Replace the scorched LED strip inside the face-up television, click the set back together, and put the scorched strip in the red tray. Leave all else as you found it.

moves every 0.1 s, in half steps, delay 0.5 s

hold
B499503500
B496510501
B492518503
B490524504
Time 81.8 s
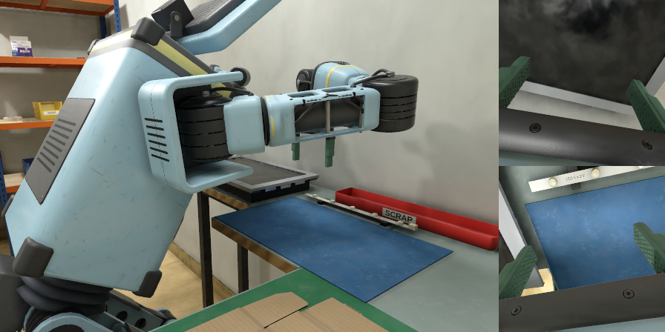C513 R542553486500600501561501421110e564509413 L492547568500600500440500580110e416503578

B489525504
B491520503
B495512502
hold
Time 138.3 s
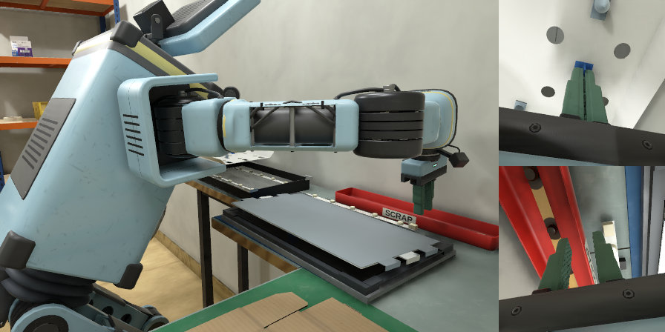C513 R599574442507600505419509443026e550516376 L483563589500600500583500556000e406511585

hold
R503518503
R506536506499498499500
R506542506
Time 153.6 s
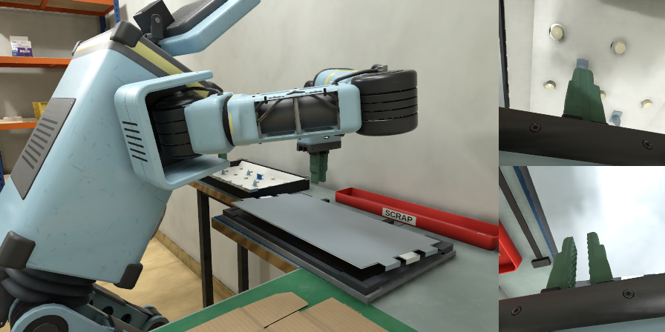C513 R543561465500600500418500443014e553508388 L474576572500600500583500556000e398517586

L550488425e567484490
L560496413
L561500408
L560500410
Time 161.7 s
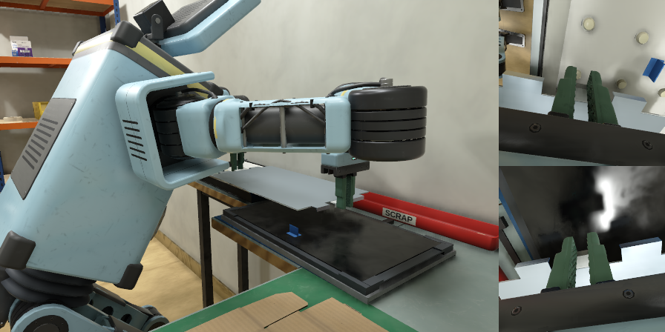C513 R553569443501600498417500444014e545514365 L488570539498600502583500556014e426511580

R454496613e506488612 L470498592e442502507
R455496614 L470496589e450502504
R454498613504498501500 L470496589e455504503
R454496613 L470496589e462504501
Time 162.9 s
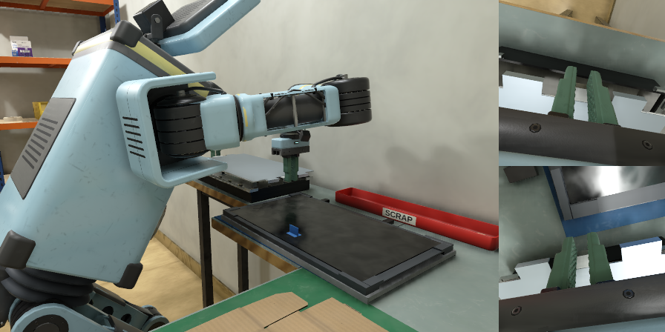C513 R529571506501600497418499443014e550510431 L465571601499600501583500556014e389514587

R491504511504500501500
hold
hold
R496498504 L506500494
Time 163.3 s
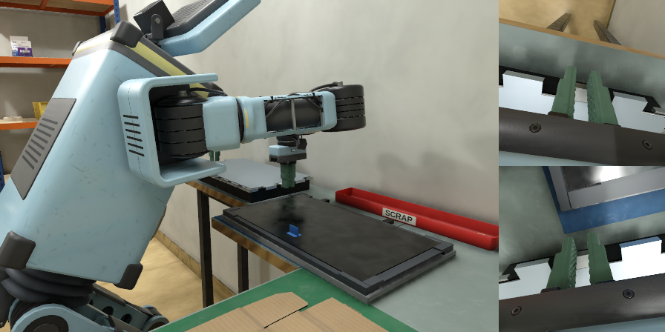C513 R528577508501600498418499443014e549513436 L464577603499600502583500556014e389517587

R500498500 L501500501
R503496494 L496500507
R507492487 L491494511
R509474486 L496472501499500499500
R510456482500500500540 L504452487499500499540
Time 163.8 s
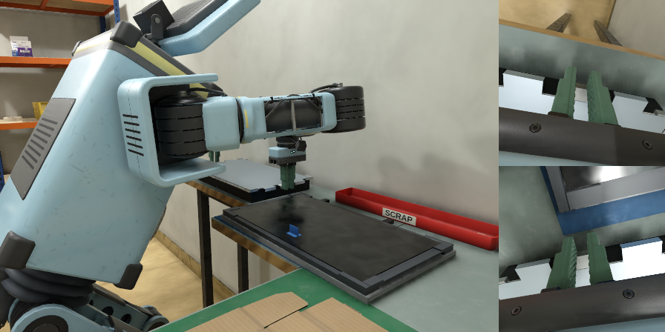C513 R528578508501600498417499444014e549514436 L464578603499600501583500556014e389517587

R517456455500500500540 L519452453500500500540
R527468422500500500540 L530464422500500500540e517480500
R535482404501500501540 L537478401500500500540
R537490398501500501540 L540488396500500500540
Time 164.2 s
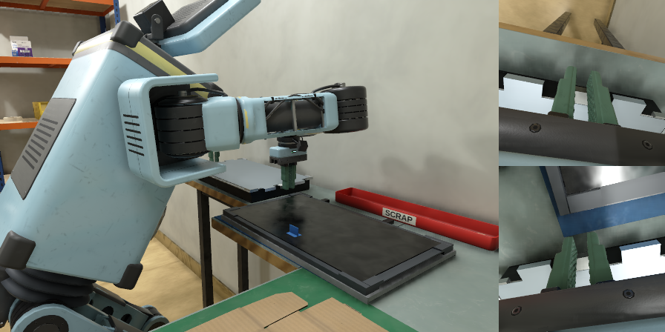C513 R529577507500600499418500443014e550514433 L463578605500600500583500556014e388517587

R536494397499500501540 L540496396499500501540
R537494398497500500536 L540494396499500501530e554490497
R537494398e491498394 L540494396e559484495
R536494397500498500500 L540494396
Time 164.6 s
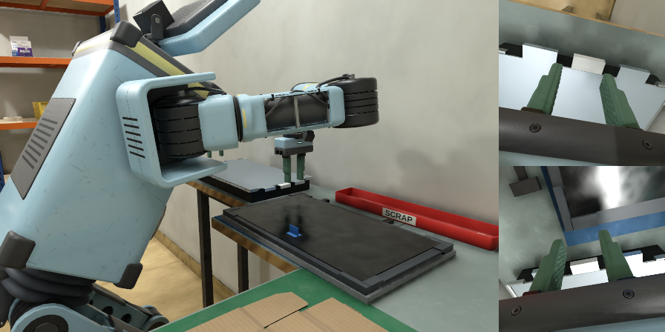C513 R533568497501600500418500443045e552509422 L466568596500600500583500556051e389514587

R536494397 L540494396
R537494398 L539496397
R537494398 L540494396e575490479
R537494398 L540494396e579484472
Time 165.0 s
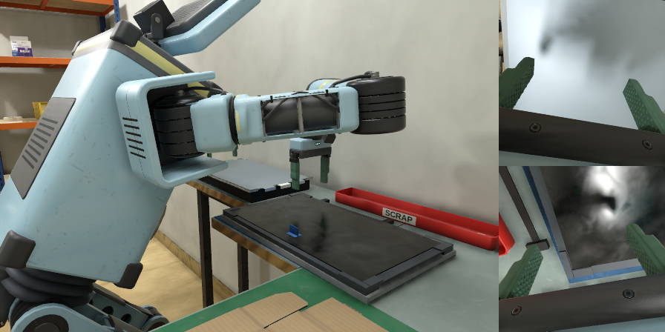C513 R541567475500600500418500443103e554510399 L475566573500600500583500556108e399512586

R536494397 L539494394
R536494397499500501500 L540494396
R537494398 L540494396
R537494398 L539494397
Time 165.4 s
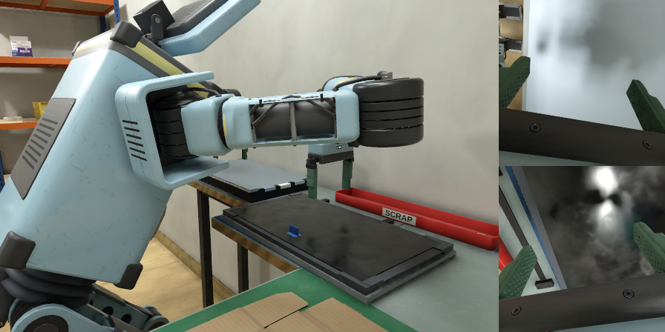C513 R550565453500600500418501442110e549512375 L484565550500600500583500556110e414511584

R537496398 L540494396499498499500e580488438
R537494398 L540494396e577484433
R536494403 L537494401
R532494410 L534496410
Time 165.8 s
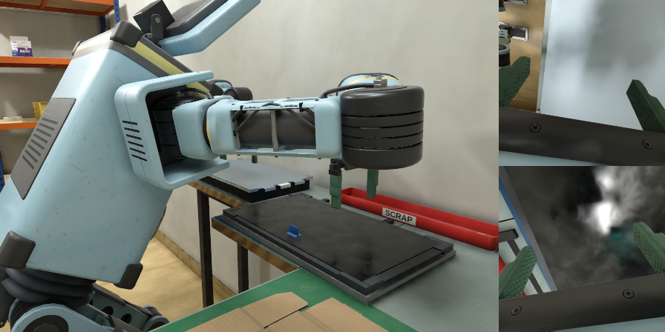C513 R558564430500600500418500442110e539514355 L492564527500600500583500556110e433508576

R524496431 L527496431
R517498452 L519498451
R509498477 L510498476
hold
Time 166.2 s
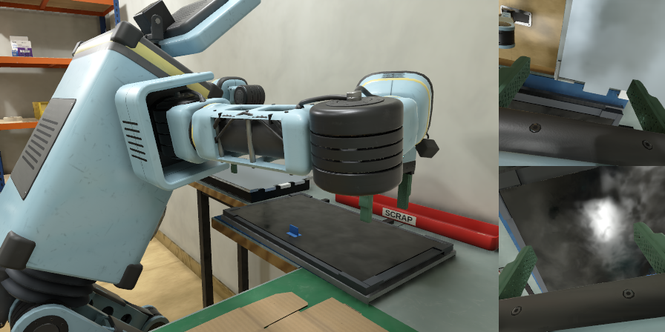C513 R567563408500600500418500442110e527518342 L501563504500600500582500557110e451506563

hold
hold
hold
R503522494 L499524499
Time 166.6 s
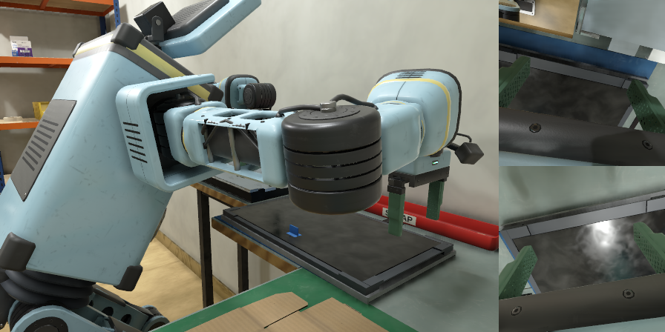C513 R572562392500600500418500442110e520519336 L507562488500600500582500557110e461506551

R506546486 L497548497
R506566480 L497568497503500500500e506530497
R507574479e490508493 L497574497e506532494
R503568486e494512497 L497568494e506530494
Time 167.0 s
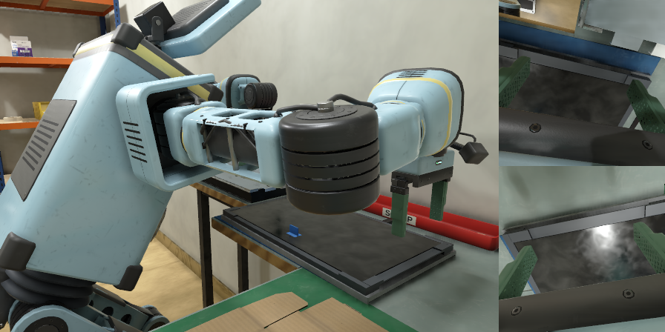C513 R573562392500600500418500442110e520519336 L508562487500600499582500557110e461506550

R500552497 L500554494
R494528508 L506528492
R489508514 L510510485
R486500520 L513500482
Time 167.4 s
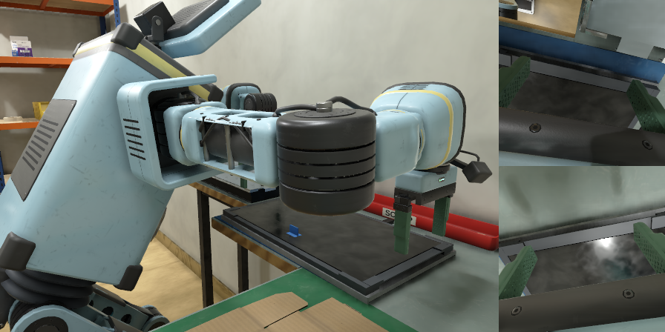C513 R574570389500600500418500443110e518519335 L507571487500600500582500557110e462510550

R481498524 L516496476
R483484525 L517482477
R483466525 L516466476
R483450525 L516448476
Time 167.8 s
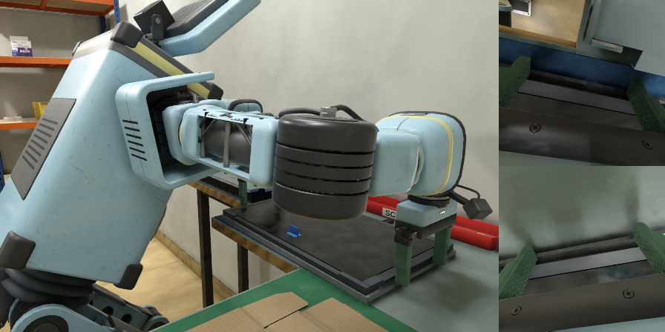C513 R574582388500600500418500443110e518521335 L507582486500600500582500557110e464516548

R483442525 L514440475
R484446527 L514444475
R484454527 L514452475
R483472525 L516468473
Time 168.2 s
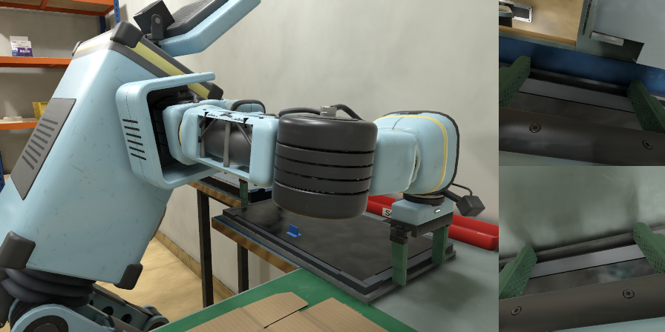C513 R573581388503600497417500445110e518521335 L508582485497600504584500555110e465516546

hold
hold
L514492475
R481498530 L513492479
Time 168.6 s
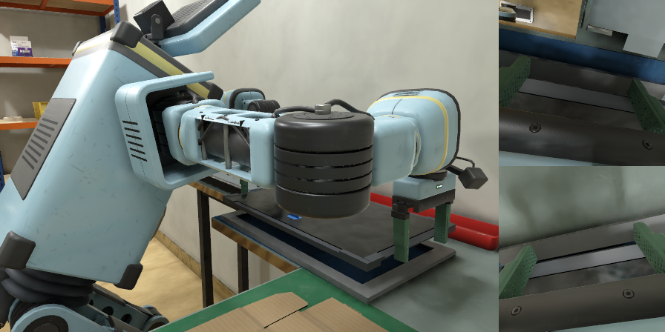C513 R573570388503600496417501445110e518520335 L508572485497600505584500555110e465511546

R474498551 L506492497e490494515
R467498575 L498492521
R456498600 L488492548
R450498617 L483492565490496493500
R445496627 L478492575
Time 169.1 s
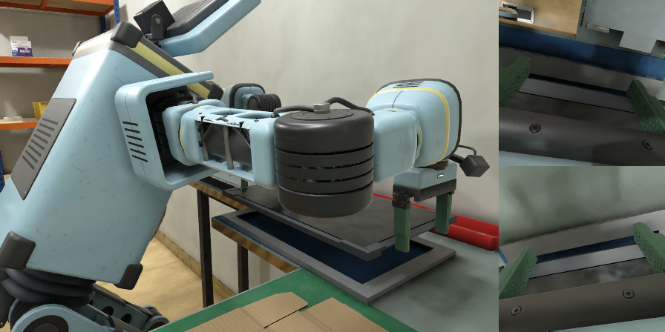C513 R573567388503600496417501445110e518520335 L508569485497600505584500555110e465509546

R444496631 L475492578e432498567
R443498633 L477492579e425496566
R443498633 L477492579
R440498633 L477494579
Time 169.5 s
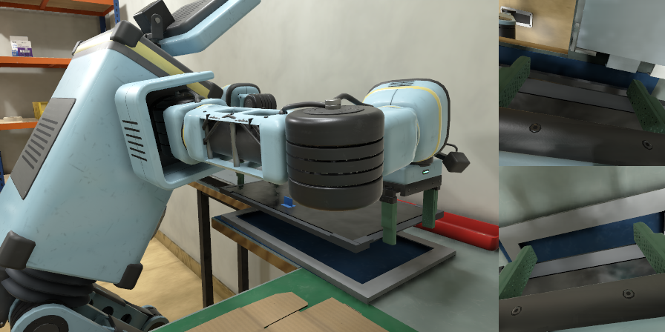C513 R570567397503600496417501445110e522519338 L504569495497600505584500555110e459509554

R443494633 L478490580
R440496633e556472599 L477494579e418502542
R441496631e549470606 L477494579
R443494633e542476613 L478492578
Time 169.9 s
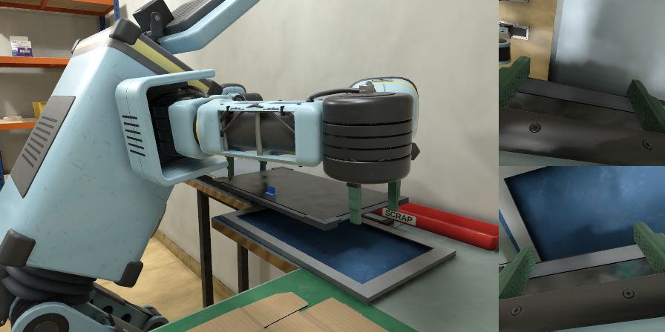C513 R562567420503600496417500444110e534516349 L496569517497600504584500555110e444508569

R443496633 L480492579
R441496634 L480492579
R440496633510498504500 L478494578
R440494633 L478494578
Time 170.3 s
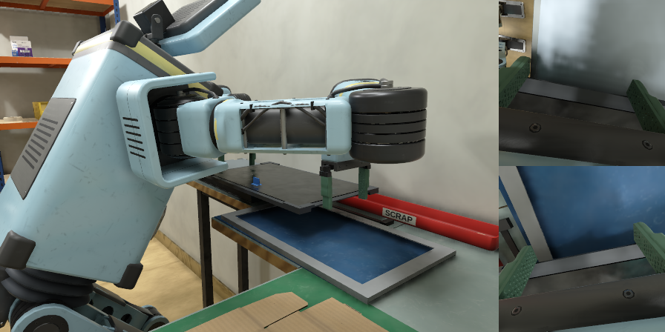C513 R553567443503600496417500444110e546513368 L488569540496600504583501555110e425510580

R441494634e499492622 L480494579e446500505
R441494634e489492620 L480494579
R441492631e481494617 L480494576493500493500
R441494626 L483496571
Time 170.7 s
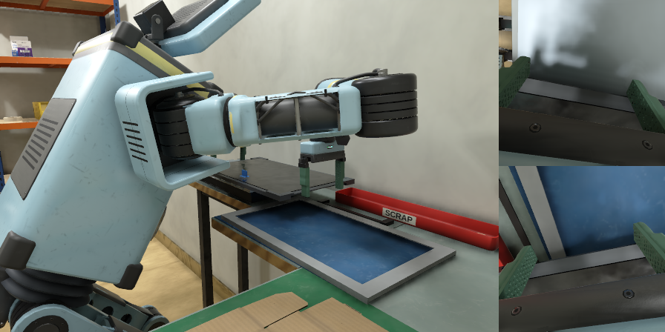C513 R545567466503600495417499444110e553509391 L479569562496600504583501555110e408511585

R446500616 L488502559
R457516585 L500516531
R467528555 L510528501
R474520534 L518518482
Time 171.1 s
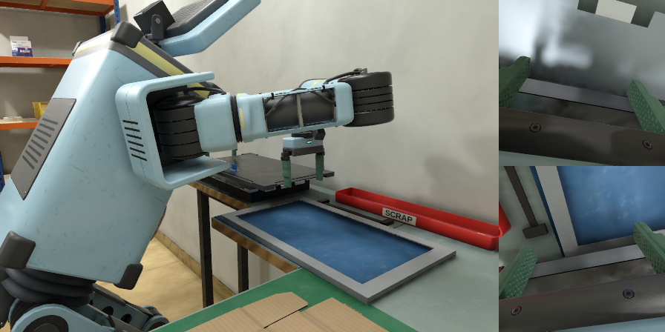C513 R536567488503600495417500444110e553508416 L471569585497600504583501556110e395512586

R476502527
R477492525
hold
L523496472
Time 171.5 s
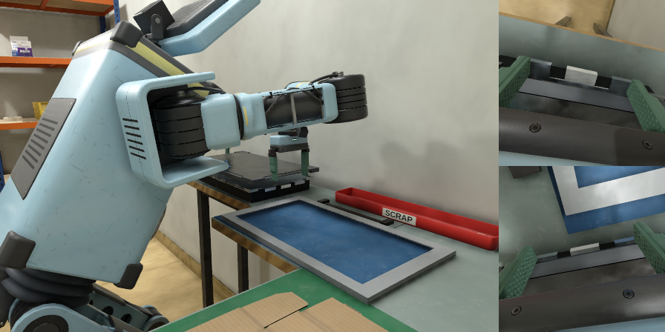C513 R529569507503600495418499443110e549509435 L464571603497600504583501556110e390514587

hold
R477496525 L523498472
R477500525 L521502473
R477508525 L521508473
R477510525 L523512472
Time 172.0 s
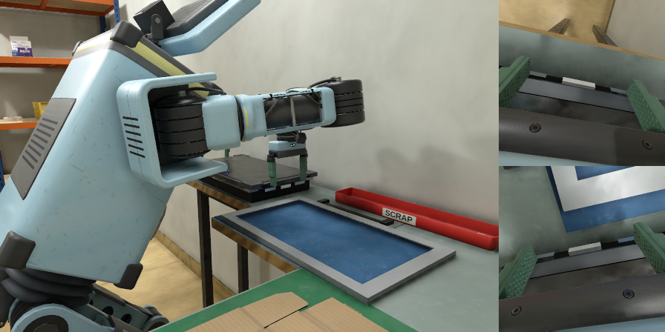C513 R529573508503600495418500443110e548511436 L463574604497600504583500556110e389515587

R477508525 L521508470
hold
hold
R477502525 L523510472
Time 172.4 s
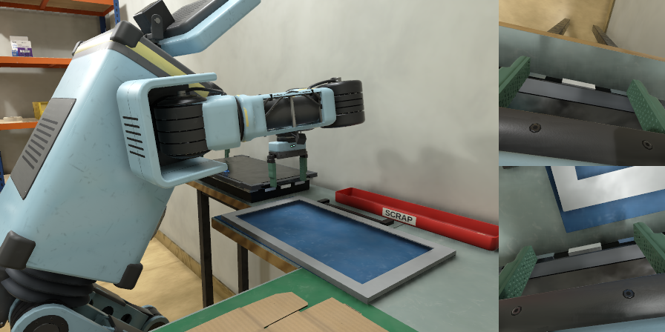C513 R529574508503600495418500443110e548511436 L463575604497600504583500556110e389516587

R476508527 L523512472
R476510527 L523516472
R476512527 L524518470
R476514527
hold
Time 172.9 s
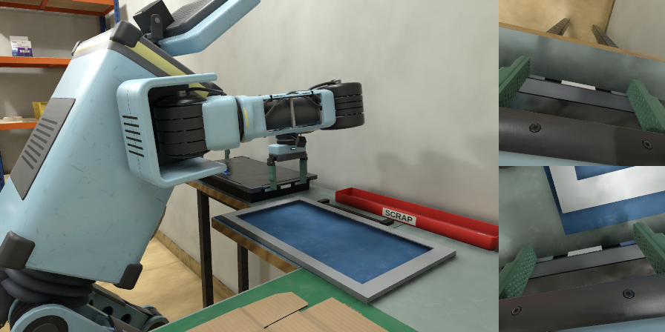C513 R529575508503600495418500443110e548512437 L463576604497600504583500556110e389516587

hold
R477500528 L524506470
R477488528 L523496469
R477486528 L523492469
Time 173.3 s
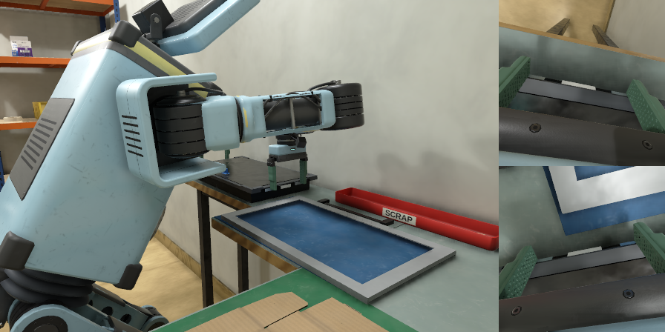C513 R529576508503600496418500443110e548512437 L463576604497600504583500556110e390516587

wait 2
R483488517 L517494480
R489490508 L510496490
R494492497 L501496501
R500490489 L496494510
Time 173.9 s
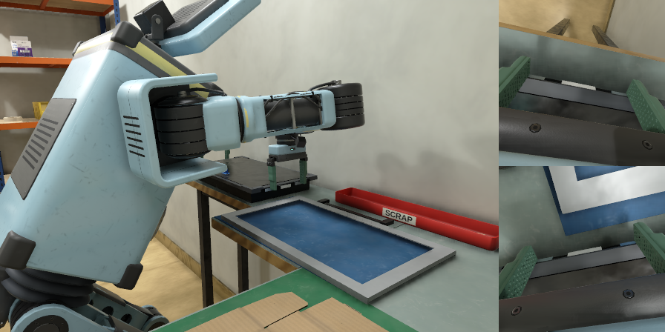C513 R529576508503600495418500443110e548512436 L463576604497600504583500556110e389516587

R504476487 L494474508e494488500
R507460487e506476480 L499454496e496480499
R514454466 L512448466e506480500
R523460438 L524456437e514482500
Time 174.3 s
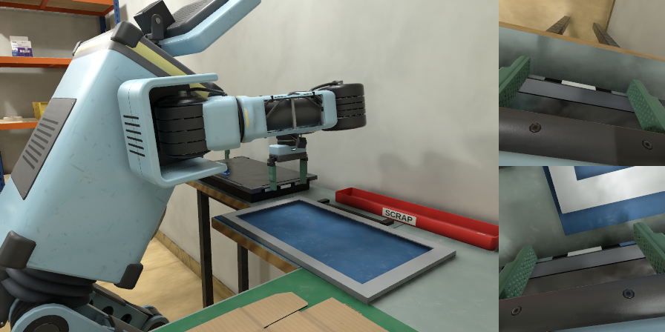C513 R529575508502600497418500443110e549512435 L463576604498600502583500556110e389517587

R529478418 L533474414e523488500
R534494410 L536492405e528494500
R536502405 L536502403e534498500
R535502404 L537502401e544496499
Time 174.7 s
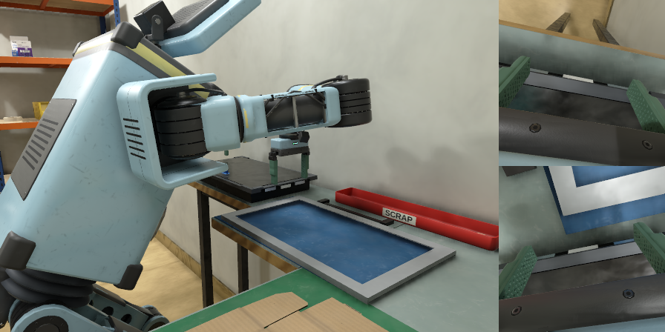C513 R530569505501600500418500443110e550510431 L463570604500600501583500556110e388514586

R535500404 L537500401e548496497
R536500405 L537502401e554492495
R536502405 L537502401
R535502407499498501500 L539502403
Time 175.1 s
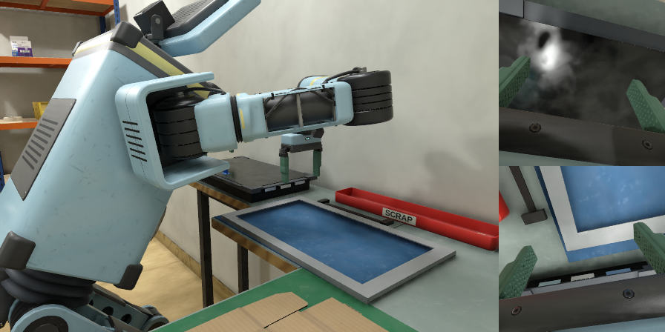C513 R537565487501600500418500443110e554507414 L470565586500600501583500556110e392512586

R533502405 L537504404
R533500405 L536502403499498499500e572490479
R535500404 L537500401
R536500405 L536500403
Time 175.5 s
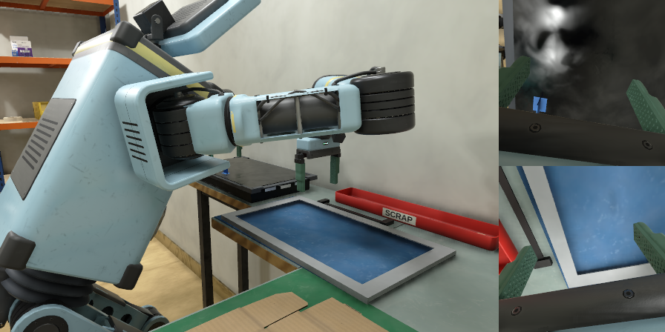C513 R545565466501600500418501443110e553509392 L478565564500600501583500556110e403511586

R536500405 L536502403
R535502407 L536502403
R535502407 L537500401e578490451
R536502405500500500500 L537502401
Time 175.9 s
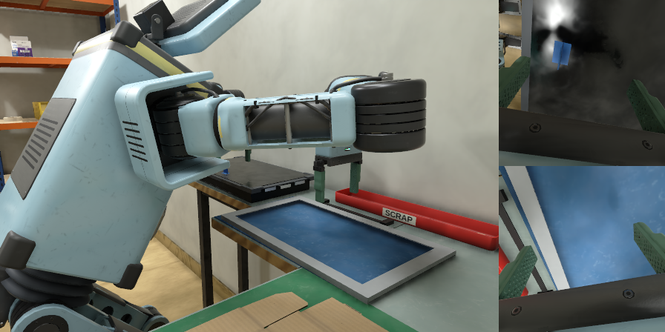C513 R552566445500600500418500442110e548512370 L487566543500600501583499556110e418509582

R536502405e448516447 L539502403
R535502407e452520454 L537504404
R532498413e456514464 L534500410e563496432
R529498421e463510471 L530498420e553492437
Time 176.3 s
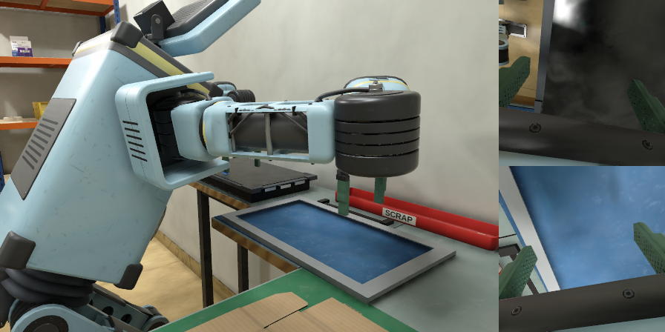C513 R560566425500600500418500442110e537515353 L495566521500600501583500556110e435509575

R523502438 L523500438e538500451
R517502458 L516502456e527500462
R509500480e493504496 L509502477
hold
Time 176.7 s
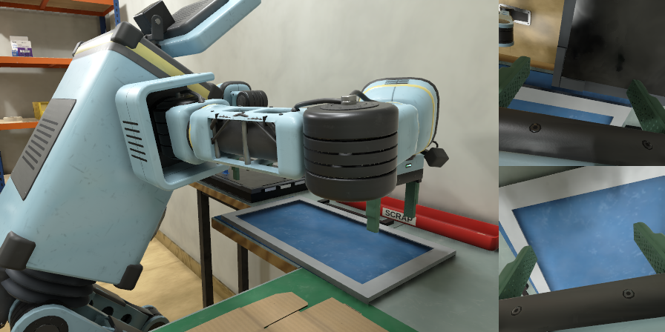C513 R568566404500600500418500442110e526518341 L503566500500600501583500556110e452508561

hold
L501496501500500500500
hold
hold
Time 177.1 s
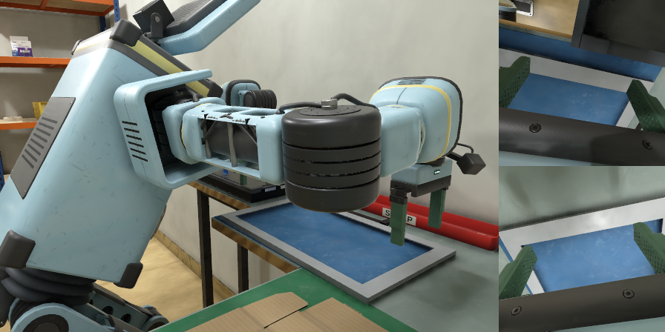C513 R573566392501600500418500442110e520519336 L507566487500600501583499556110e461507550

R496520487 L492520497
R493542476500500503500 L483542494
R492560466 L476560490e501524501
R492568463 L476568487
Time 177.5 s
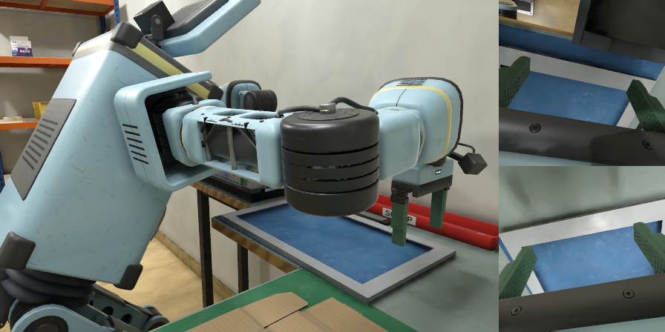C513 R573566392501600500418500442110e520520336 L508566487500600501583500556110e462508550

R492562474e479508490 L483564489
R493550490e490510496 L492552491
R493528504 L501530490
R490508513 L509508486
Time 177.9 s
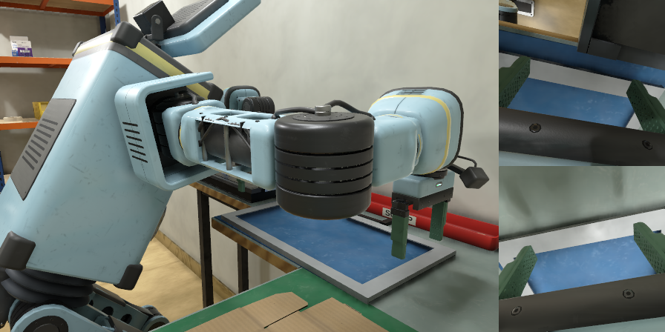C513 R572572389500600500418499442110e518520335 L505572486500600501583500556110e462510550

R489500517 L511502483
R487496518 L514498480
R486478520 L514480480
R487458521 L514456480
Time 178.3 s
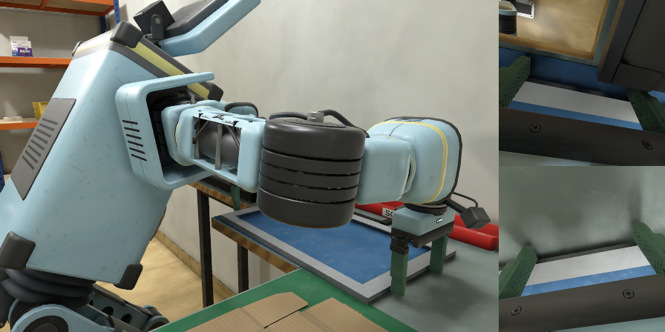C513 R571584384499600500418499442110e514522332 L502585484500600501583500556110e463517550

R486436523 L513432479
R486422523 L513420479
R487426521 L511424477e499458496
R487442521 L511438477
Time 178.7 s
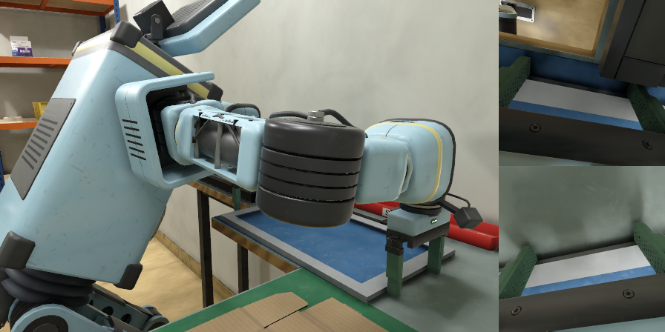C513 R570584385501600498417500444110e514522332 L503585483498600503583500555110e464517547

R487466521 L513460479
hold
hold
hold
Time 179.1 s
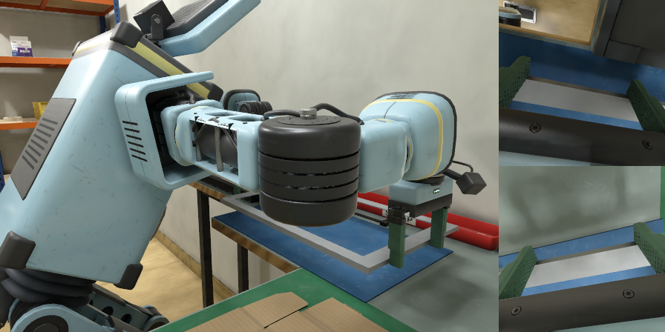C513 R570570385502600497417500444110e514521332 L503572483497600504583500555110e464512547

R479498544 L504494499
R468498568 L496494524
R461498592 L488494548
R457498604 L483494562
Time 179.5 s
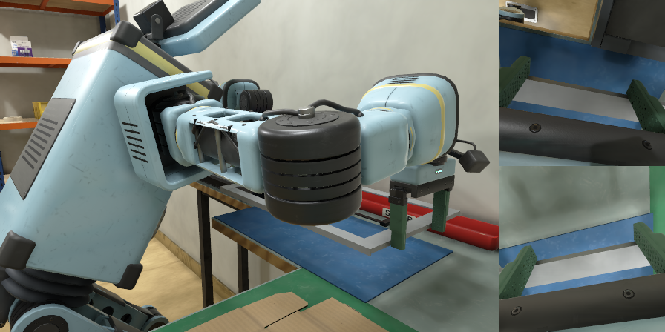C513 R570564385502600497417500444110e514520333 L503566483497600504583500555110e464507547

R451500613 L480494571e440500568
R448500618 L477494576e432496567
R448498621 L475494578
R448498621 L475494578
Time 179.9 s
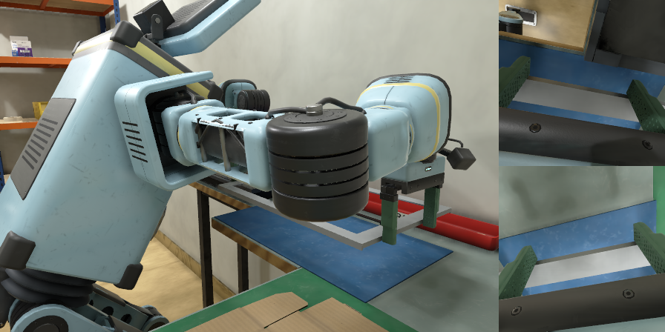C513 R568564391502600497417500444110e516520334 L501566490497600504583500555110e461507551

R448498621e563478570 L477494579e457506528
R447500620 L478494578e423506545
R447498620 L477492579e413504543
R446498621 L475494578
